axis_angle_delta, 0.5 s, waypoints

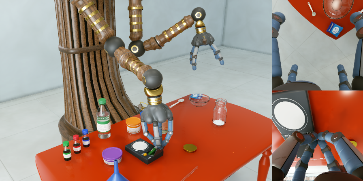R 715 -174 44, 18 -1 -98, 74 66 13, 5, tips 0 -11 179, 13 1 179, 0 13 180, -13 1 179. L 469 451 231, 20 11 -97, 1 -99 -11, 195, tips 0 110 179, 110 0 179, 0 -110 179, -110 0 179. Camera 1439 -895 689, -72 59 -37, 64 77 -2

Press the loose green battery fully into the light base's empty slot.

right position: 0.3 -1.2 2.0; rotation: 0.87 -0.49 0.12 0.1; gripper: 0.4; thumb: 0.0 -0.1 0.0; index: -0.1 0.0 0.0; middle: 0.0 -0.1 0.0; ring: 0.1 -0.1 0.0
left position: 0.0 0.0 0.0; rotation: -0.38 0.92 -0.11 0.7
